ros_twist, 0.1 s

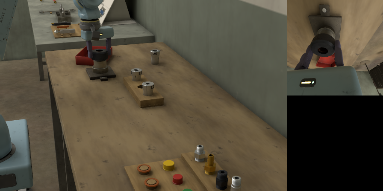R 422 200 79, 0 -1 -100, -97 -23 0, 57. Camera 203 -1179 489, 26 89 -38, 96 -28 -1

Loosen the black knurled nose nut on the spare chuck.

twist: {linear: {x: 0.028, y: -0.045, z: 0.000}, angular: {x: 0.01, y: 0.03, z: 1.81}}
gripper: {position: 0.047}
